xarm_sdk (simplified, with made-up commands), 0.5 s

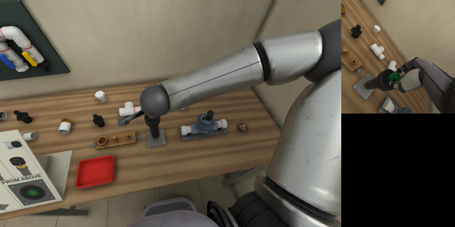R 419 6 202, -1 0 -100, 100 9 -1, 8, tips 12 25 104, 14 55 105, 6 37 56, -8 34 50. Base. Head -9 55. Camera 121 -13 624, 56 -9 -82, -16 -99 0
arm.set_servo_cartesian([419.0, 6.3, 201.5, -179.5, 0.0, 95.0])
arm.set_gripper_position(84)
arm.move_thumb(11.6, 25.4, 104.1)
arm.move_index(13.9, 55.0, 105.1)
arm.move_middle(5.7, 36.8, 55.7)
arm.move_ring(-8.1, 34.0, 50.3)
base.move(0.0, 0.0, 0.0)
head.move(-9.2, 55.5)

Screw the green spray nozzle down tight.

arm.set_servo_cartesian([420.0, 6.0, 202.0, -180.0, -0.3, 23.5])
arm.set_gripper_position(0)
arm.move_thumb(15.3, 43.8, 97.6)
arm.move_index(15.9, 36.3, 98.3)
arm.move_middle(5.8, 37.3, 53.6)
arm.move_ring(-8.1, 34.5, 48.1)
